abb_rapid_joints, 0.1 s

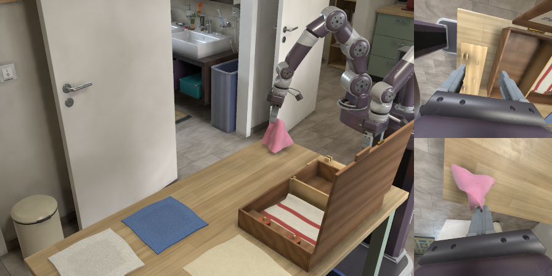R joints 37 12 20 115 0 24 25, 345 -406 157, 12 -10 -99, 88 48 6, 3. L joints -29 -3 34 108 0 40 -62, 333 41 183, 1 0 -100, 100 -1 1, 75. Torso joints 771. Base. Camera 1711 579 953, -61 -63 -47, -72 70 0
T_ROB_R: MoveAbsJ [37.1,11.8,20.1,115.0,-0.4,24.1,24.9], vmax, fine, tool0;
T_ROB_R: g_MoveTo 2.6;
T_ROB_L: MoveAbsJ [-28.5,-2.9,34.4,108.1,-0.4,39.6,-62.0], vmax, fine, tool0;
T_ROB_L: g_MoveTo 75.3;
Set_torso [771.0];
Set_base [0.0,0.0,0.0];

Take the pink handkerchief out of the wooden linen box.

T_ROB_R: MoveAbsJ [33.7,14.7,20.5,112.9,-1.1,24.1,29.1], vmax, fine, tool0;
T_ROB_R: g_MoveTo 0.9;
